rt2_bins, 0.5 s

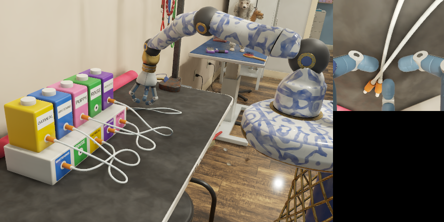R 548 -406 38, 12 2 -99, 14 99 4, 30, tips 0 -23 133, 20 11 133, -20 11 133. Base. Camera 529 910 582, -6 -91 -40, -100 4 7

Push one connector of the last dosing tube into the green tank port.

0 140 131 105 128 132 128 201 128 128 128 128 128 128 128 128 128 128 128 128
